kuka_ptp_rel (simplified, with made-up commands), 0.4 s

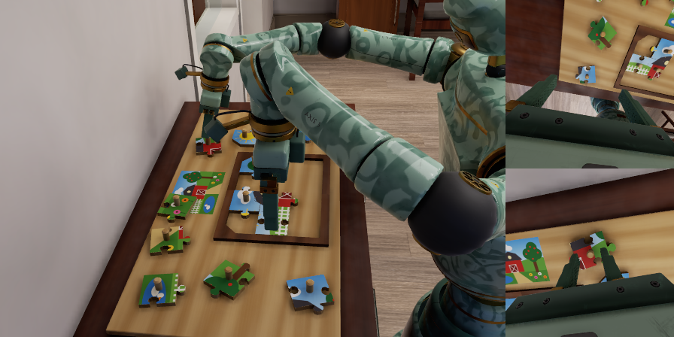R joints 110 18 -100 47 -111 94 -5, 704 -194 988, 22 3 -97, 10 -100 -1, 38. L joints 142 50 -106 96 164 -130 92, 475 286 1151, 0 0 -100, 0 -100 0, 110. Torso joints 264. Base. Camera 399 927 1655, 14 -81 -57, -99 -14 -5

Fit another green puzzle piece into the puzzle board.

R: PTP_REL {A1 -2.54, A2 0.16, A3 0.23, A4 0.26, A5 -0.34, A6 -2.72, A7 1.45}
